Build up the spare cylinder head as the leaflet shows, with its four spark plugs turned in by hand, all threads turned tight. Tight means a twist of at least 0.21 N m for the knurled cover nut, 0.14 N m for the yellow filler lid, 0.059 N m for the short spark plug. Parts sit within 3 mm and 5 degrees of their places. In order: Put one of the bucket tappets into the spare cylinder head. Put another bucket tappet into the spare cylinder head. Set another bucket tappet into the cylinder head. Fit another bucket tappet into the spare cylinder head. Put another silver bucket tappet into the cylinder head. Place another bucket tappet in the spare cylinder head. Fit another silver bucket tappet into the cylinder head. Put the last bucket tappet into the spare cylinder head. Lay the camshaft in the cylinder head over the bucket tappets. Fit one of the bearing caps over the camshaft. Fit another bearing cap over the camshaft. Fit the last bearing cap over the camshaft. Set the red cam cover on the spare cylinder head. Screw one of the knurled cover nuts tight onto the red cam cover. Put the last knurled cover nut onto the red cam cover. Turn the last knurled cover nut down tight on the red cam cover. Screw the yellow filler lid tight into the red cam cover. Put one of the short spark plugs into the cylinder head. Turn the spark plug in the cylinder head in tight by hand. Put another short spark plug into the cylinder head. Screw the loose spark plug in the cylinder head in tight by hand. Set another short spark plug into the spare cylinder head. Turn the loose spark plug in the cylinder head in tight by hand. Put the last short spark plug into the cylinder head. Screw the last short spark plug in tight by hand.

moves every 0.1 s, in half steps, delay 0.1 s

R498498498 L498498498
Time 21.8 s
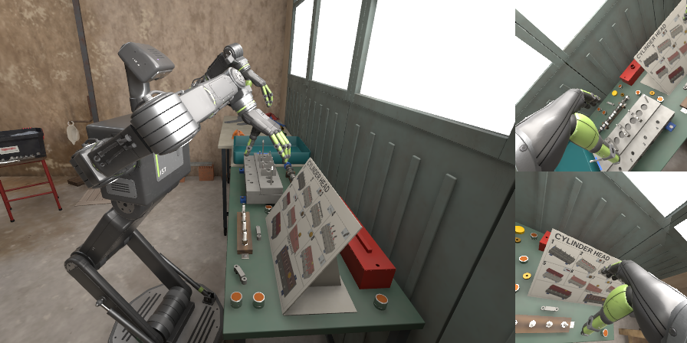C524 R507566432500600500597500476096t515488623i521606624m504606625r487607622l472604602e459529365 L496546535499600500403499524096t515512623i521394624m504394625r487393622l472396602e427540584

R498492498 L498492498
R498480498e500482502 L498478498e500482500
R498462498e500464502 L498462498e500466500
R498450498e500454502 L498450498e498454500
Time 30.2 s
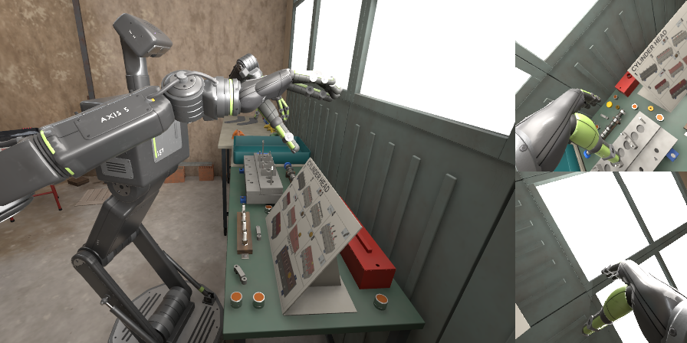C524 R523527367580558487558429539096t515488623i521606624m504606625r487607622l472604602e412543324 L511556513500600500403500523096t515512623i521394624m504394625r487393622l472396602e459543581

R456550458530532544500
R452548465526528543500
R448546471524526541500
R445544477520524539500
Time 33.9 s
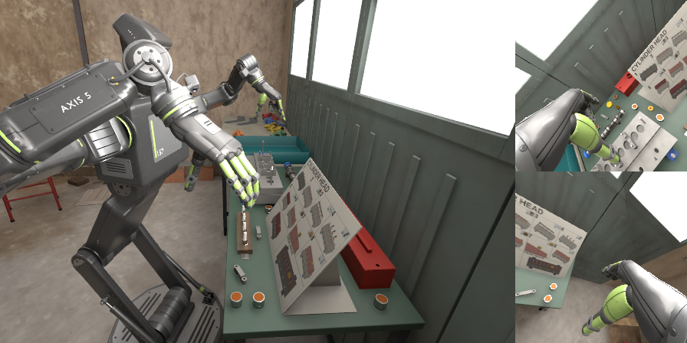C524 R484555354500600500597500477096t515488623i521606624m504606625r487607622l472604602e403542323 L511556513500600500403500523071t515512623i515396624m506456577r490460569l478461563e459543581

L527534524506502498500t500489501l500500497
L542552534510504497500t500487501i500511500m500500499
L552564543512504495500t500489500i500510500
L556570545512504495500t500488500i500511500
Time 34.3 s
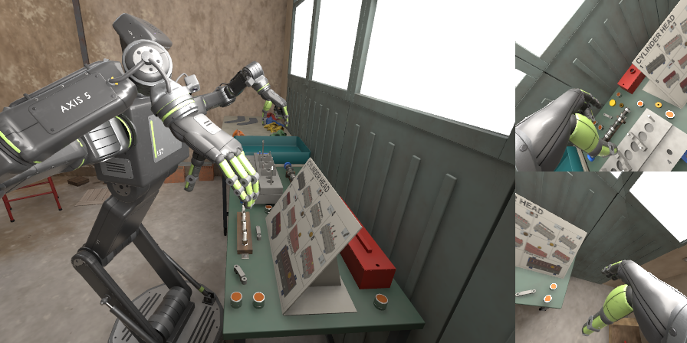C524 R484555354500600500597500477096t515488623i521606624m504606625r487607622l472604602e403542323 L519565519502600506403500526051t515499625i515410626m506456575r490460566l479461560e457546582

L556570545512506495500t500490500i500504500
L556568545514506495500t500496500i500503500
L555568547514504493500t500497500i500502500
L556570545512504493500t500497500i500506500r500499499
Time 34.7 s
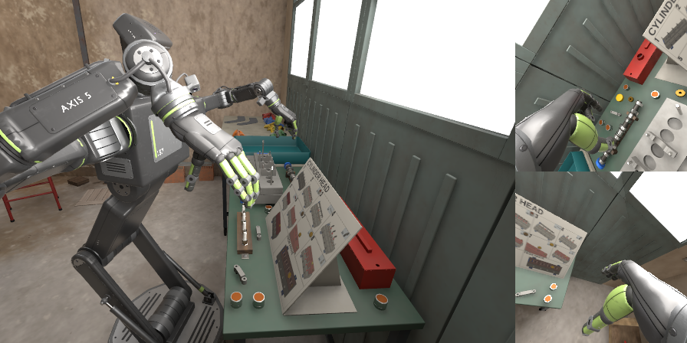C524 R484555354500600500597500477096t515488623i521606624m504606625r487607622l472604602e403542323 L531581529505599515404500530036t515488625i515418626m506456574r490460566l479461560e454549583

L556570545512504493500t500500499i500501500
L556570545512506493500t500494499i500507499
L556570545512506493500t500501500i500498500
L558570545512504493500t500500501r500500501
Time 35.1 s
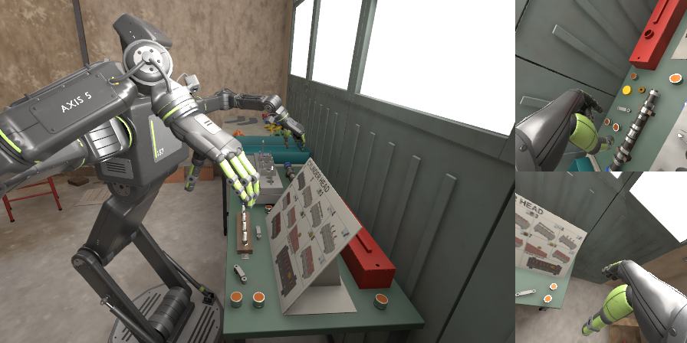C524 R484555354500600500597500477096t515488623i521606624m504606625r487607622l472604602e403542323 L543595538509597523406501533032t515486624i515421626m506456574r490459566l479461560e456551583

L558568543512504493500t500502500
L556568543512504493500
L556570543512504493500e533512484
L556568543512506493500e535514480
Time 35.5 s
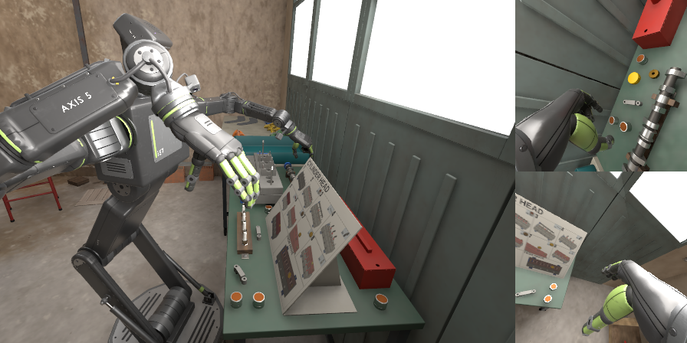C524 R484555354500600500597500477096t515488623i521606624m504606625r487607622l472604602e403542323 L557612550515593533407502537033t515486624i515420626m506456574r490459566l479461560e461554580

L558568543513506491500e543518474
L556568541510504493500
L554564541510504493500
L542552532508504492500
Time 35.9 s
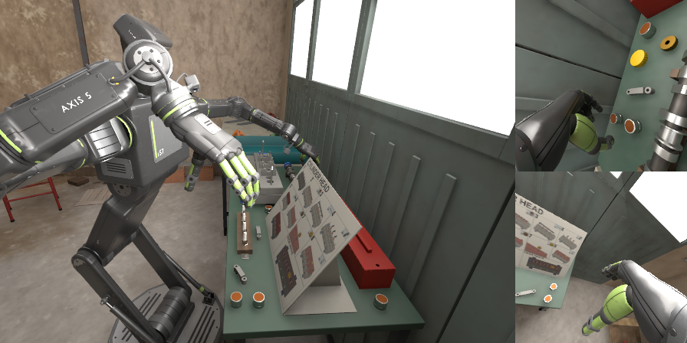C524 R484555354500600500597500477096t515488623i521606624m504606625r487607622l472604602e403542324 L568626559520590540408503540033t515486624i515419626m506456574r490459566l479461560e470557575

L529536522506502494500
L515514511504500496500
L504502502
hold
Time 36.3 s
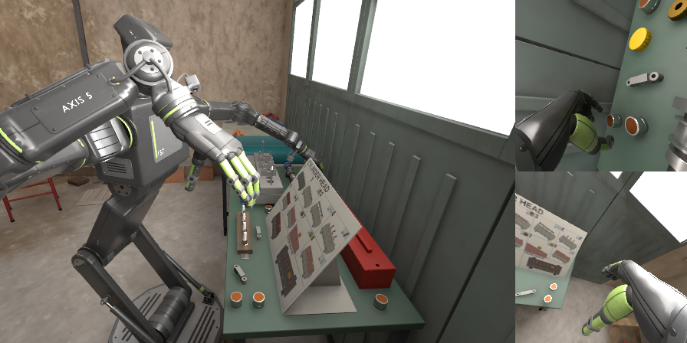C524 R484555354500600500597500477096t515488623i521606624m504606625r487607622l472604602e403542324 L576635564524587544409503542033t515486624i515419626m506456574r490459566l479461560e475562570

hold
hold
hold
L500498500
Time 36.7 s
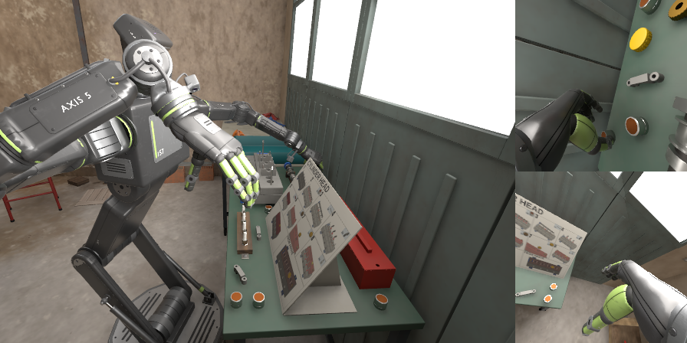C524 R484555354500600500597500477096t515488623i521606624m504606625r487607622l472604602e403542324 L576635564524587544409504542033t515486624i515419626m506456574r490459566l479461560e475562570

hold
hold
L506504496
L514512493
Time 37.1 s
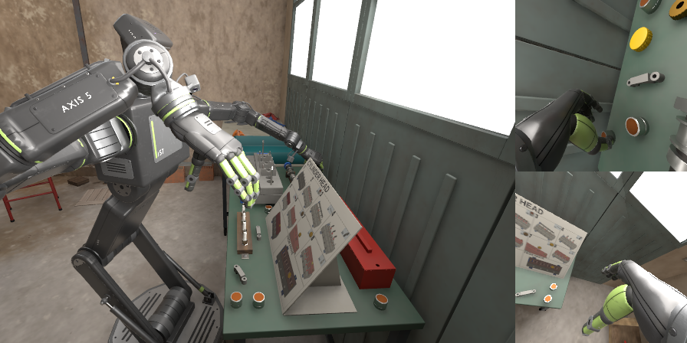C524 R484555354500600500597500477096t515488623i521606624m504606625r487607622l472604602e403542324 L576635564524587544409504542033t515486624i515419626m506456574r490459566l479461560e475562570

L515516491
L510512493
L504504496
hold
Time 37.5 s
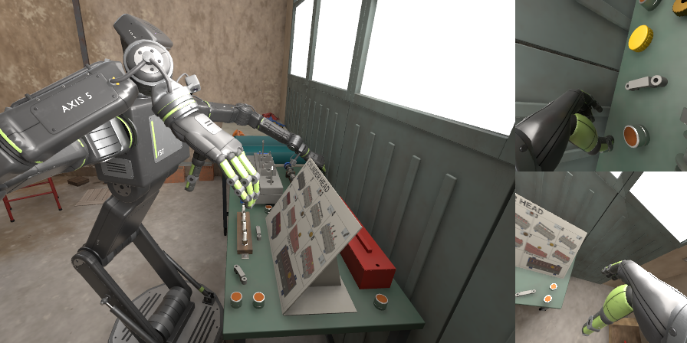C524 R485556354500600500597500477096t515488623i521606624m504606625r487607622l472604602e403542324 L579638563524587544409504542033t515486624i515419626m506456574r490459566l479461560e479564567

hold
hold
L498498500
hold
L498482498
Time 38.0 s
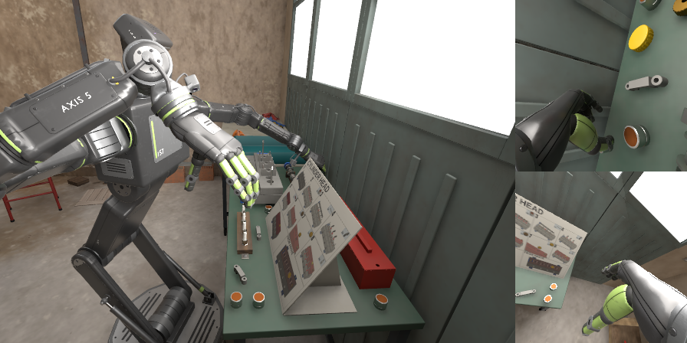C524 R484555354500600500597500477096t515488623i521606624m504606625r487607622l472604602e403542324 L579638563524587544409504542033t515486624i515419626m506456574r490459566l479461560e479564566

L498454498
L495442476494500504500
L487452439484502507500
L485468409479502509500
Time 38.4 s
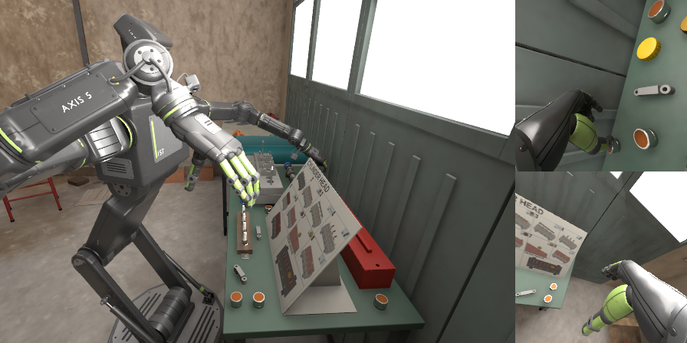C524 R484555355500600500597500477096t515488623i521606624m504606625r487607622l472604602e403542324 L579630559522588541409504542033t515486624i515419626m506456574r490459566l479461560e478561568

R498498498 L482484397477500511500e515490489
L482492393477500511500
L482494393477502511500
L484496395477502511500
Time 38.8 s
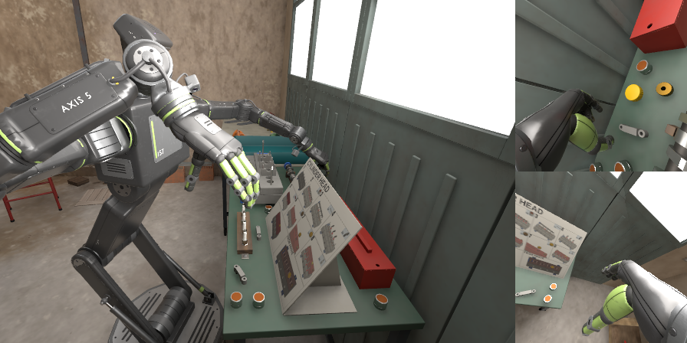C524 R484555354500600500597500477096t515488623i521606624m504606625r487607622l472604602e403542324 L575627539517595527409504542033t515486624i515419626m506456574r490459566l479461560e480559566

L488500395477500511500
L498510398475500511500
L513524411477502511500e539516450
L520530427479502509500e537518448
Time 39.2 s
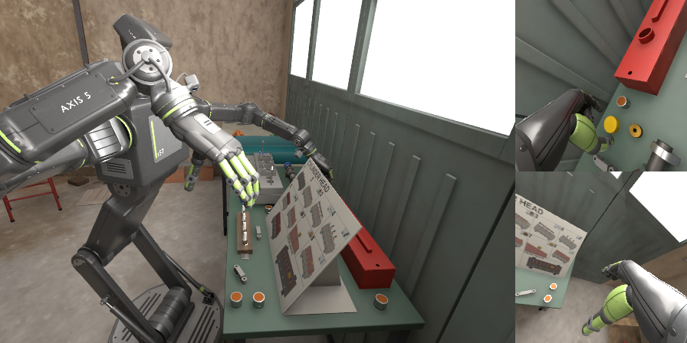C524 R484555354500600500597500477096t515488623i521606624m504606625r487607622l472604602e403542324 L574629513508599508409504542033t515486624i515419626m506456574r490459566l479461560e485561560

L521524449486500505500
L514518473492500504500
L505506490
hold
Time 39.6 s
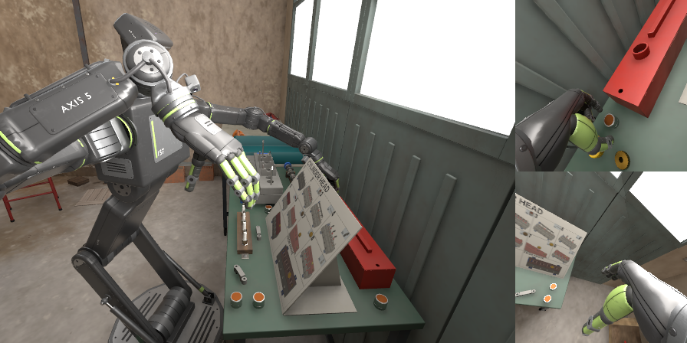C524 R485556354500600500597500477096t515488623i521606624m504606625r487607622l472604602e403542323 L578634503503600499409503542033t515486624i515419626m506456574r490459566l479461560e491565551

hold
hold
hold
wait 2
L498498502
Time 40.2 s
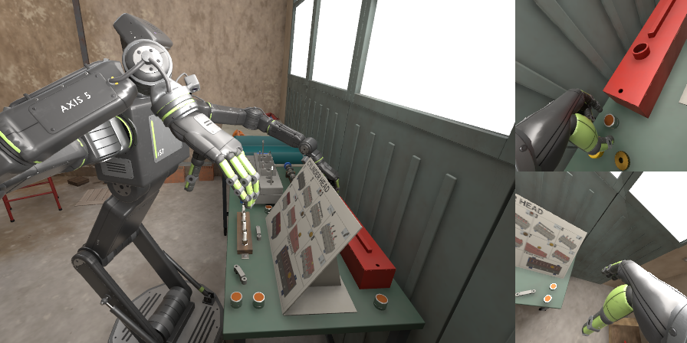C524 R484555354500600500597500477096t515488623i521606624m504606625r487607622l472604602e403542323 L578634503503600499409503542033t515486624i515419626m506456574r490459566l479461560e492565551

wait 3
L506506496498500500500
L514514493
L514516493
L512512493
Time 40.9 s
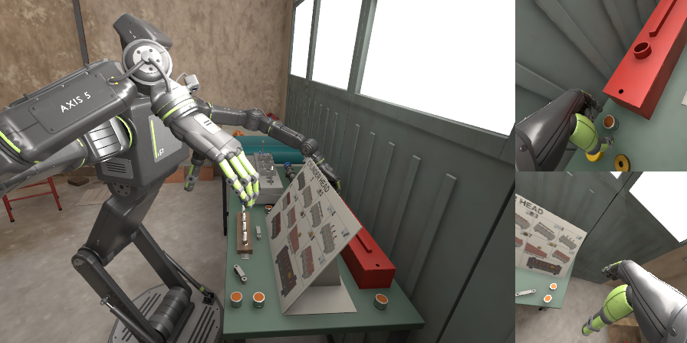C524 R484555354500600500597500477096t515488623i521606624m504606625r487607622l472604602e403542323 L579636502503600498409504542033t515486624i515419626m506456574r490459566l479461560e493567549

hold
hold
L498498502
L498498502
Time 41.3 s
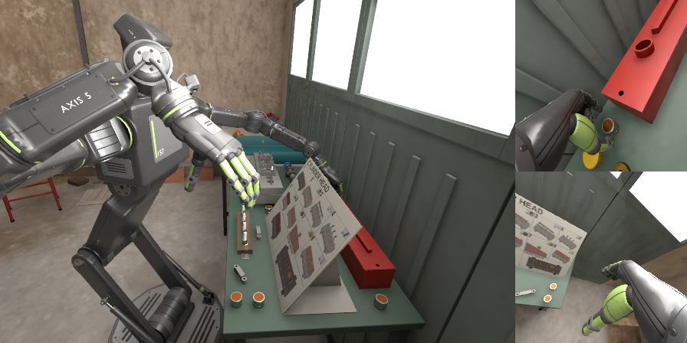C524 R484555354500600500597500477096t515488623i521606624m504606625r487607622l472604602e403542323 L581638501503600498409504542033t515486624i515419626m506456574r490459566l479461560e494568546

Lt500494500i500505499
L496502500
L494508498i500505500
L494516498t500496500i500504500
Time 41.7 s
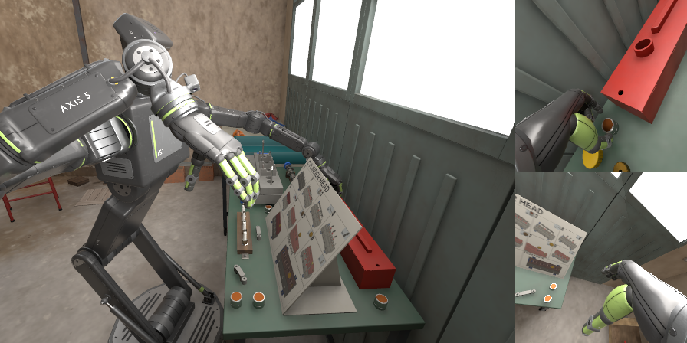C524 R484555354500600500597500477096t515488623i521606624m504606625r487607622l472604602e403542323 L581639501503600498409504542027t515482624i515424625m506456574r490459566l479461560e494568546

L496520500t500497500i500504500
L498514502t500497500i500505500
Lt500497500
L498496500t500497500i500504500
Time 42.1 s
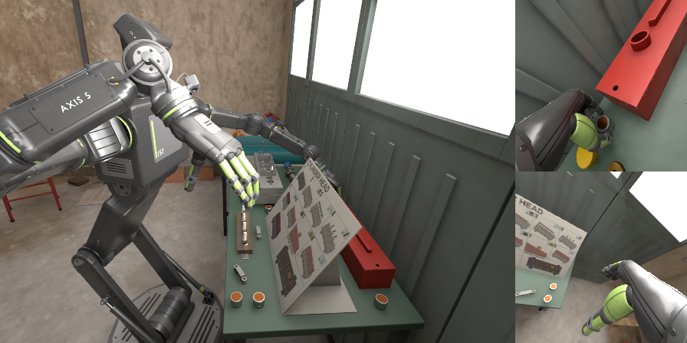C524 R484555354500600500597500477096t515488623i521606624m504606625r487607622l472604602e403542323 L581642501503600498409504542022t515479624i516428625m506456574r490459566l479461560e494570545

Lt499497500i499504500
Lt499496500i499504500
Lt500496500i500504500
Lt500501500i500505500
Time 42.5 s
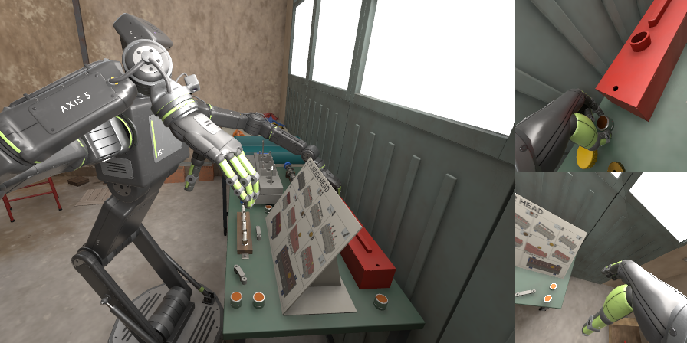C524 R484555354500600500597500477096t515488623i521606624m504606625r487607622l472604602e403542323 L581642500503600498409504542016t515475624i515432626m506456574r490459566l479461560e494570545

L498494502t501497499i501505499r500500499
L496482502t501490498i501510497m500500498r500500497l500500498
L492466504t501482495i502515495m500500497l501500497
L484460507t501482495m500500497r500500497
L473462511t501482495i502515495m500500497r500500497l501499497
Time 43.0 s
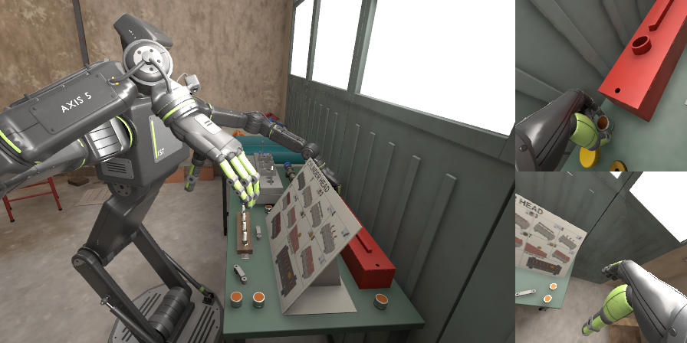C524 R484555354500600500597500477096t515488623i521606624m504606625r487607622l472604602e403542323 L580639501504600498409504542015t515475624i515435625m506456572r490459564l479461558e493568547

L470452506m500500497
L466438500m500500497r500500497l500500498e486462533
L460422496m500500497r500500497l500500498
L452408495500502500500
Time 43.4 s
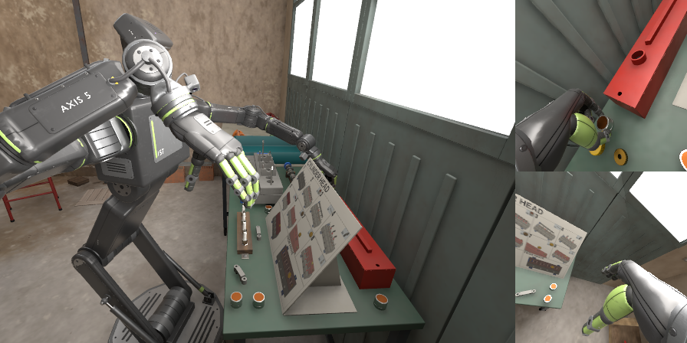C524 R484555354500600500597500477096t515488623i521606624m504606625r487607622l472604602e403542323 L574629502504600498409504542014t515474624i515434625m506456569r491459561l479460555e490562555

L450402493m500500497r499499497l500499498
L450404493
L456418496500502502500m500500497l500499498
L466432496
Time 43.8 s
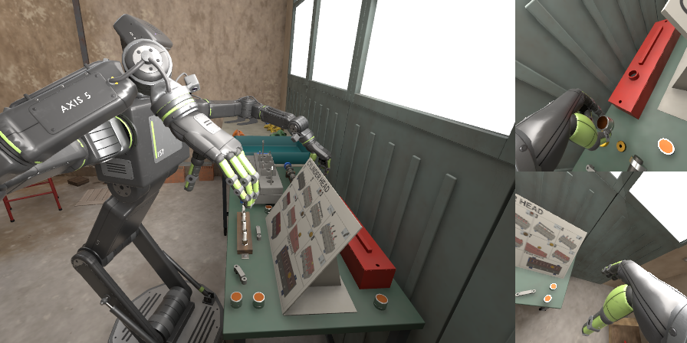C524 R484555354500600500597500477096t515488623i521606624m504606625r487607622l472604602e403542324 L564609500504600498410505543014t515474624i515434625m506456566r490459558l479460553e484554563

L480460497500502502500m500499498r500499499l500499499
hold
hold
Lr500499499
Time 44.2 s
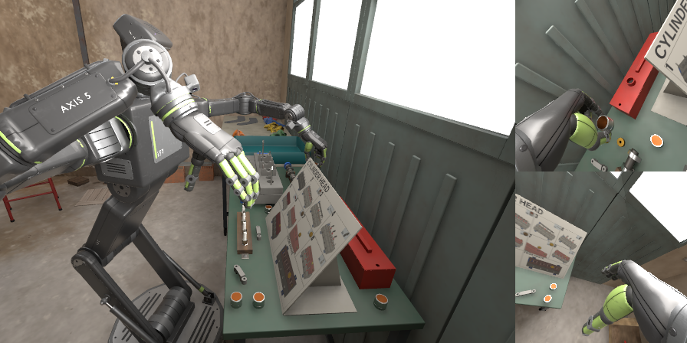C524 R484555354500600500597500477096t515488623i521606624m504606625r487607622l472604602e403542324 L559600500503600498410504544014t515474624i515434625m506455563r490458557l478459551e482552565

B500500501
B502497507
B505492519
B509486533
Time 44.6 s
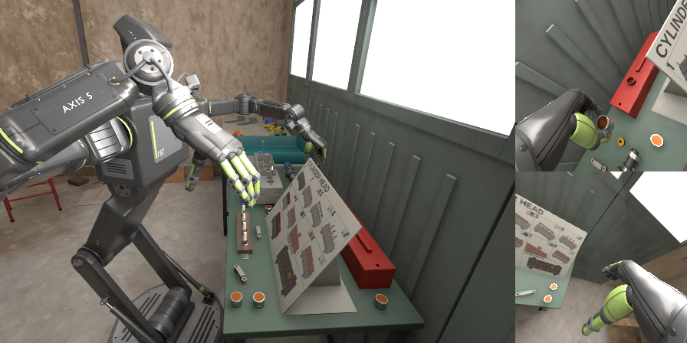C524 R485555355500600500597500478096t515488623i521606624m504606625r487607622l472604602e404542323 L559600501503600498410504543014t515474624i515434625m506455563r490457556l478458551e481552565

B513481545
B516477556
B518474563
B520471570
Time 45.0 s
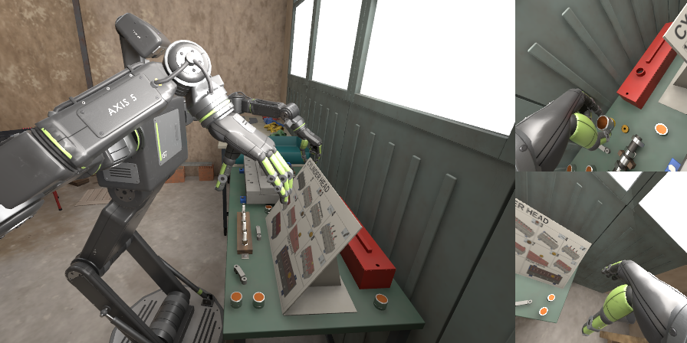C524 R498555357500600500599500488096t515488623i521606624m504606625r487607622l472604602e425542316 L557600510503600498406504533014t515474624i515434625m506455563r490457556l478458551e470552566

B521470573
B521470575
B521471572
B519473566
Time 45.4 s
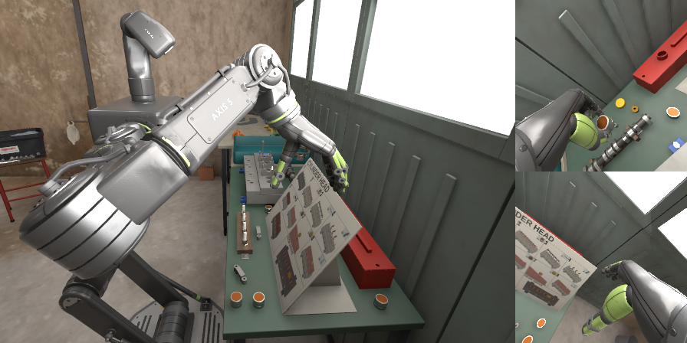C524 R527555367500600500599500512096t515488623i521606624m504606625r487607622l472604602e462542310 L547600529504600499401504510014t515474624i515434625m506455563r490457556l478458551e451552563

B517476559
B514480550
B511484540
B507489526
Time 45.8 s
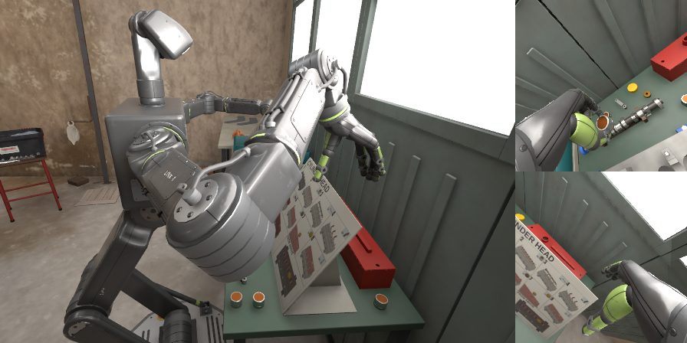C524 R546556377500600500596500529096t515488623i521606624m504606625r487607622l472604602e493542311 L538600541504600500400504493014t515474624i515434625m506455563r490457556l478458551e436552559

B503494513
hold
hold
hold
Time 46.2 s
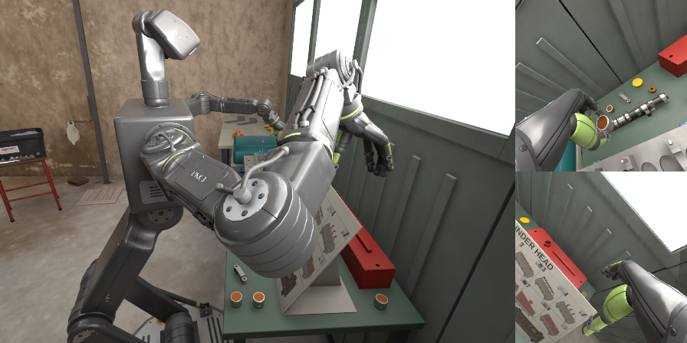C524 R552556383500600500594500535096t515488623i521606624m504606625r487607622l472604602e502542312 L534600546504600500401504486014t515474624i515434625m506455563r490457556l478458551e432552557

hold
hold
hold
hold
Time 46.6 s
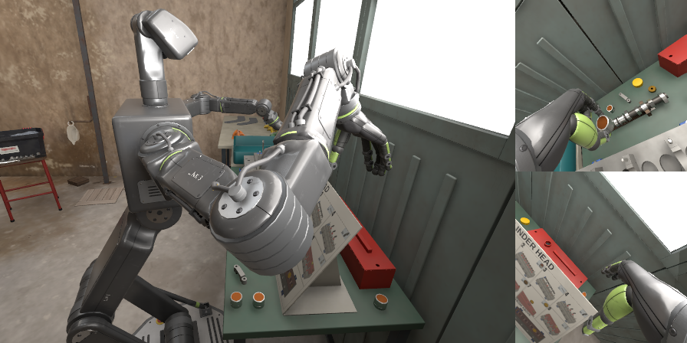C524 R552555383500600500594500535096t515488623i521606624m504606625r487607622l472604602e501542312 L533600546504600500401504486014t515474624i515434625m506455563r490457556l478458551e432552557

hold
hold
L478502483500502500500
L456508465
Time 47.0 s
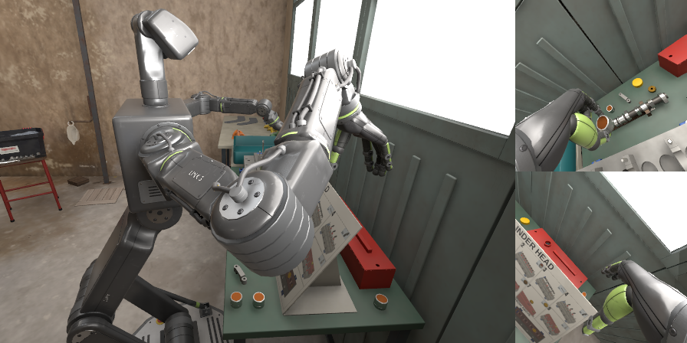C524 R552555383500600500594500535096t515488623i521606624m504606625r487607622l472604602e501542312 L533600546504600500401504486014t515474624i515434625m506455563r490457556l478458551e432552557

L439512451500504500500
L429516444500504500500
L431524443500504500500
L440532450500504500500
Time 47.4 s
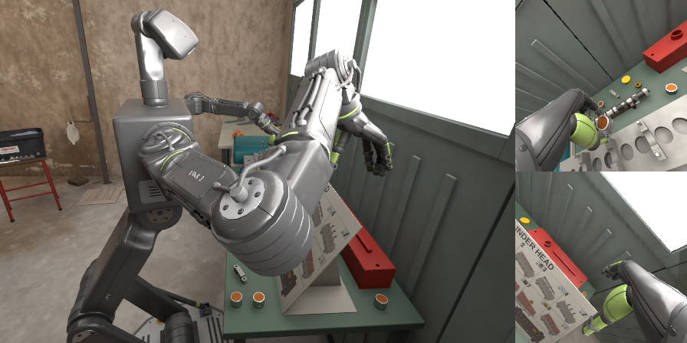C524 R552555383500600500594500535096t515488623i521606624m504606625r487607622l472604602e501542312 L524603538504600500401504489014t515474624i515434625m506455563r490457556l478458551e423553558

L461538468
L484538488500502500500
L497524498
L498506499
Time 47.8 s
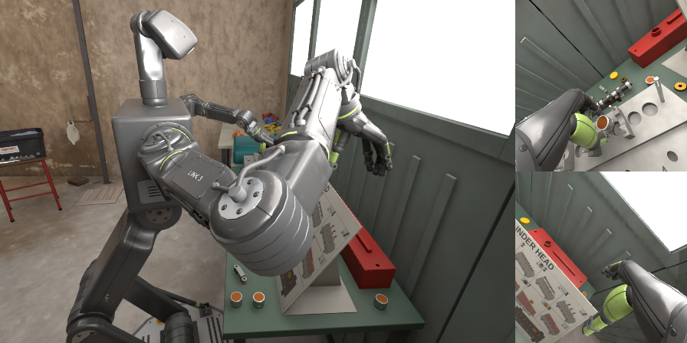C524 R552555383500600500594500535096t515488623i521606624m504606625r487607622l472604602e502542312 L513611529504600500401504491014t515474624i515434625m506455563r490457556l478458551e417555558

hold
hold
hold
hold
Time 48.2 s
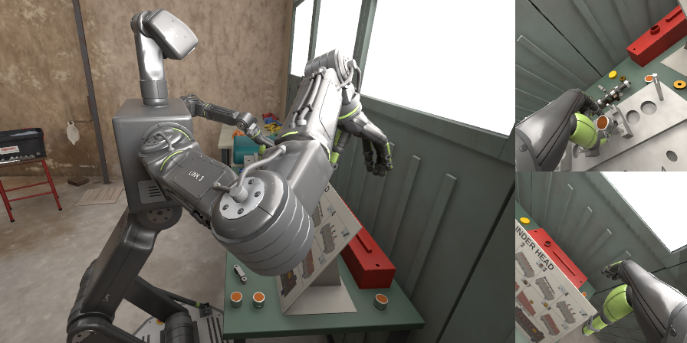C524 R552555383500600500594500535096t515488623i521606624m504606625r487607622l472604602e502542312 L513612529504600500400504491014t515474624i515434625m506455563r490457556l478458551e417555558

L500500500
L498504499
L497508498
L497508498
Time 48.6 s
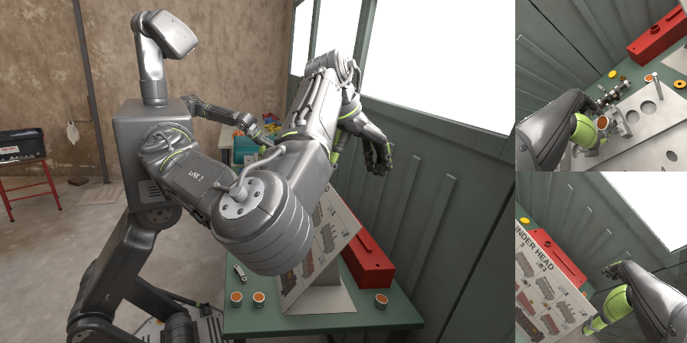C524 R552555383500600500594500535096t515488623i521606624m504606625r487607622l472604602e502542312 L513613529504600500400504491014t515474624i515434625m506455563r490457556l478458551e417556558

L498506499500500500500
L498506499
L500508497
L500508497499500502500
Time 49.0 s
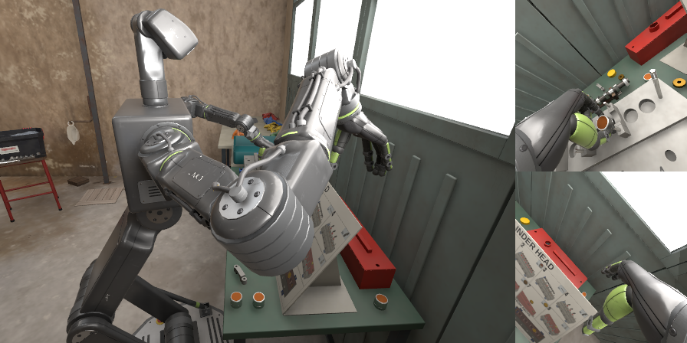C524 R552555383500600500594500535096t515488623i521606624m504606625r487607622l472604602e502542312 L513615528504600500400504491014t515474624i515434625m506455563r490457556l478458551e418556558

L498508499
L497508500
L497508500
L498506499
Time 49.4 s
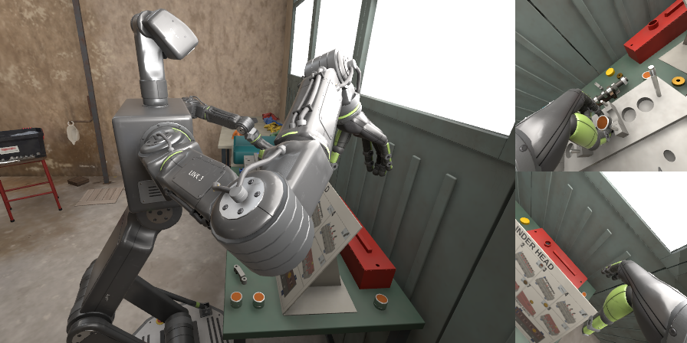C524 R552555383500600500594500535096t515488623i521606624m504606625r487607622l472604602e502542312 L513617528503600500400503491014t515474624i515434625m506455563r490457556l478458551e418557558

L498506499
L498506499
L498508499
L498508499
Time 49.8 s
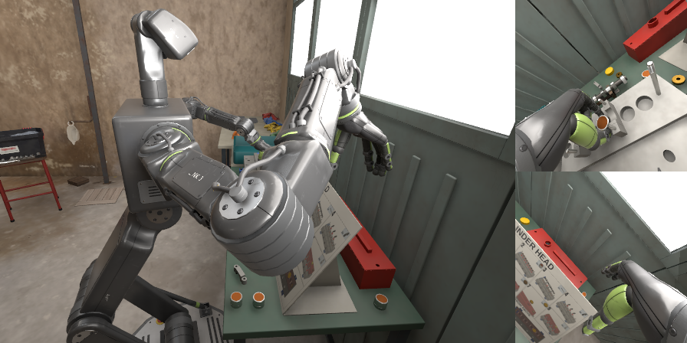C524 R552555383500600500594500535096t515488623i521606624m504606625r487607622l472604602e502542312 L513620528503600500400503491014t515474624i515434625m506455563r490457556l478458551e418557558

L497504500
L497500500e503496500
Le502490501
hold
